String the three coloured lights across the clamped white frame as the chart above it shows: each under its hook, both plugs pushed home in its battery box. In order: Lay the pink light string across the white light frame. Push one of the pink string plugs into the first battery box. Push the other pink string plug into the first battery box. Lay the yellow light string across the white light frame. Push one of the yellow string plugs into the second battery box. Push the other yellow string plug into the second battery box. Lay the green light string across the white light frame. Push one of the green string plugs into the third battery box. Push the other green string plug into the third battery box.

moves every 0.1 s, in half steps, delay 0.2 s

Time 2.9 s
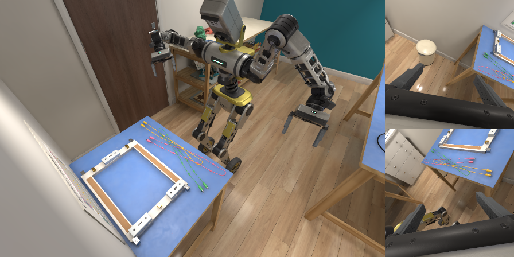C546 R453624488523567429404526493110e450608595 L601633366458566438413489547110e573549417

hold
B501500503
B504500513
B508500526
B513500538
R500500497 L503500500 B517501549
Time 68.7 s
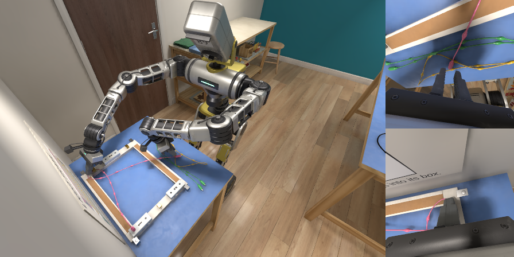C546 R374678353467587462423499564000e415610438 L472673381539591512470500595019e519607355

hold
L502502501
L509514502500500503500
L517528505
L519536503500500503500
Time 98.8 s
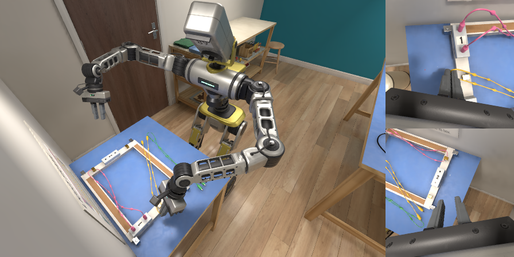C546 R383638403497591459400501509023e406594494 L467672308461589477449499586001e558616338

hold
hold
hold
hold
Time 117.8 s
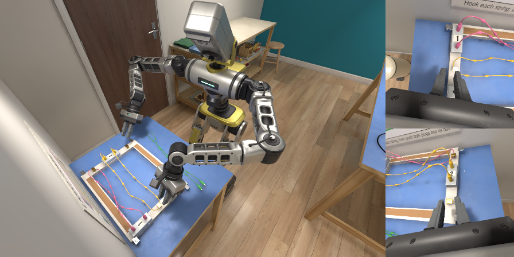C546 R409665401471572437412506547022e408618505 L470660316469591472436501577019e559610338

R566522576543532472500 L579436498508538488500
R558524570539528473500 L571444498506534490500
R545520552530522481500 L554458499505526494500
R529514533520514486500 L535472499504518495500
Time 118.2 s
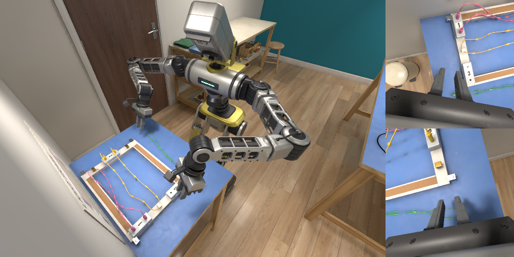C546 R423668418478593470427505569022e406618500 L487645315470594486461501592022e573605338

R515508516 L517488499
R506504505504502498500
R502502501 L500500500
hold
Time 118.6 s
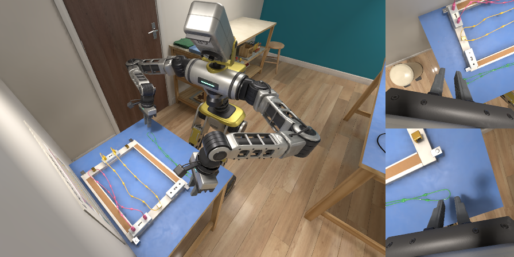C546 R430671426486598487436501577022e406619498 L495638315471595493474500597022e579603339

R498502499
R495516496
R491530492500498500500
R488544489500496500500
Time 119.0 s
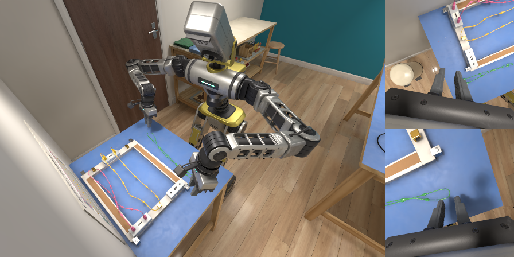C546 R430671426486598488436500577022e406619497 L496638315471596493474500597022e579603339

R486550488500494500500
R491542492e501510496
R497530497e500502497
R500518500
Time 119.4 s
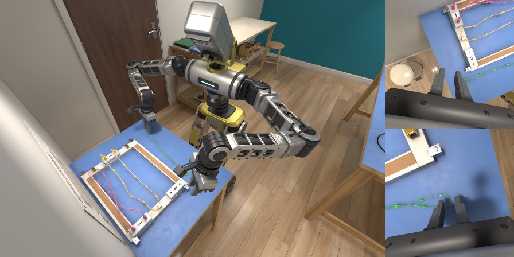C546 R428680424486598488434500575022e406622497 L496638315471596493474500597022e579603339

R500512500
R500506500
R500504500
R500504500500500500478
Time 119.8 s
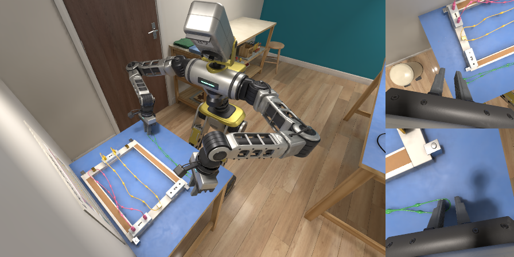C546 R428684424486598488434500575022e406623496 L495638315471596493474500597022e579603339

hold
hold
hold
hold
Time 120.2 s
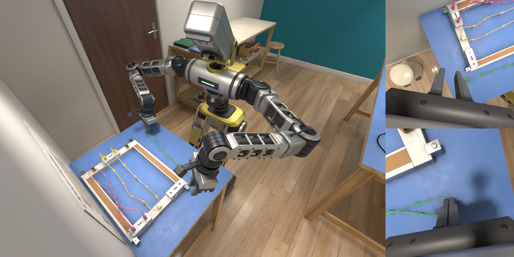C546 R428684424486598487433500575000e406623496 L496638315471596493474500597022e579603339

hold
R499496502
R499486502
R500468503
R502452510499498502500
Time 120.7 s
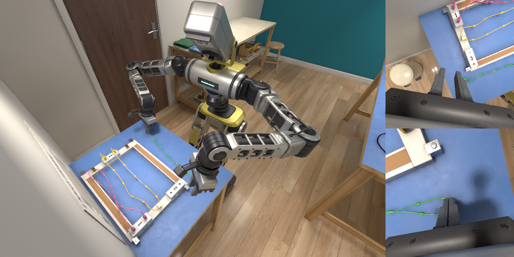C546 R428684424486598488434500575000e406623496 L495639315472596493474500597022e579603339

R503440524499496502500
R502432534499494502500
R496432531497492503500
R488440516495492503500
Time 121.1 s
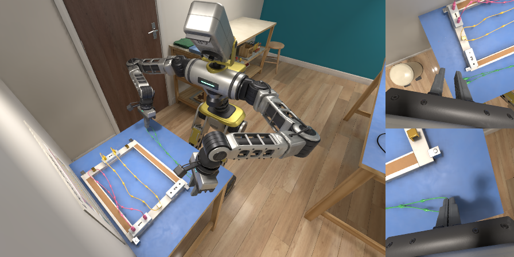C546 R428673427485598486432500573000e406619499 L495638315471596493474500597022e579603339

R473460485493488505500
R459476453492486506500
R449490431491484508500
R442498423491482508500
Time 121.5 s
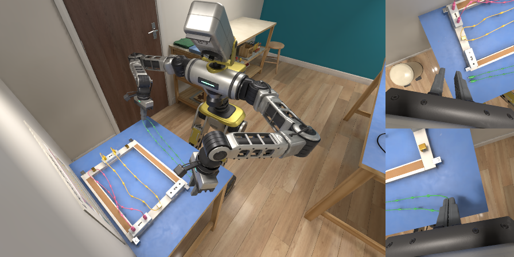C546 R424662428484597481426501568000e408614506 L496638315471596493474500597022e579603339

R438506422491482508500
R437514423489484509500e492508458
R440522432491486508500
R445528444492488506500
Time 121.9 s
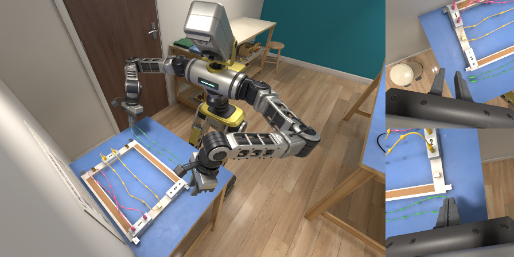C546 R411662411481594472418501558000e405617498 L496638315472596493474500597022e579603339

R455536460493492505500
R464540474496494505500
R475534486
R485524492499498502500
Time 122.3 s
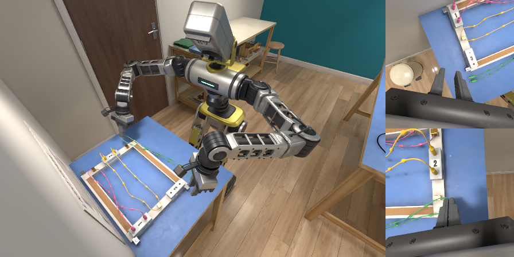C546 R401668401480592466414500551000e404619491 L495638315471596493474500597022e579603339

R493510496
hold
R500500500
hold
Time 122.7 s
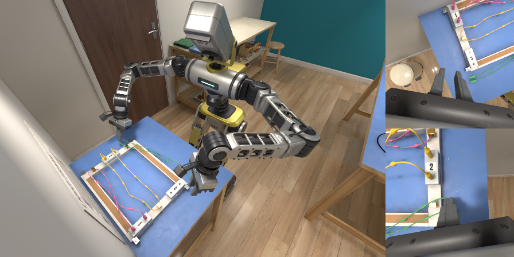C546 R398672399480592465413500550000e405621490 L495638315471596493474500597022e579603339

hold
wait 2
R500510500 L499506510500508494500
R500518500 L497512521496516486500
R500528500 L495522539493528478500
